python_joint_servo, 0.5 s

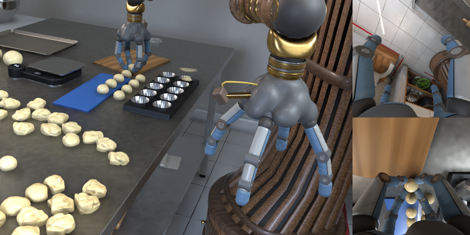R joints 63 43 -98 91 43 -85 -69, 616 -286 37, 0 0 -100, -21 98 0, 35, tips 0 -28 178, 27 0 178, 0 27 178, -26 0 178. L joints -1 49 79 87 -48 -97 55, 533 677 165, 0 0 -100, 71 -71 0, 195, tips 0 110 179, 110 0 179, 0 -110 179, -110 0 179. Torso joints 517. Base. Camera 887 1231 543, -27 -86 -42, -96 26 9
right.servo_j([1.091, 0.754, -1.706, 1.588, 0.745, -1.488, -1.197])
right.gripper.move(0.035)
right.move_thumb(0.000, -0.028, 0.178)
right.move_index(0.027, 0.000, 0.178)
right.move_middle(0.000, 0.027, 0.178)
right.move_ring(-0.026, 0.000, 0.178)
left.servo_j([-0.017, 0.855, 1.371, 1.527, -0.841, -1.691, 0.968])
left.gripper.move(0.195)
left.move_thumb(0.000, 0.110, 0.179)
left.move_index(0.110, 0.000, 0.179)
left.move_middle(0.000, -0.110, 0.179)
left.move_ring(-0.110, 0.000, 0.179)
torso.move(0.517)
base.move(0.000, 0.000, 0.000)

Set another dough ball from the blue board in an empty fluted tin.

right.servo_j([1.190, 0.730, -1.790, 1.832, 0.706, -1.620, -1.072])
right.gripper.move(0.033)
right.move_thumb(0.000, -0.027, 0.178)
right.move_index(0.026, 0.000, 0.178)
right.move_middle(0.000, 0.025, 0.178)
right.move_ring(-0.025, 0.000, 0.178)
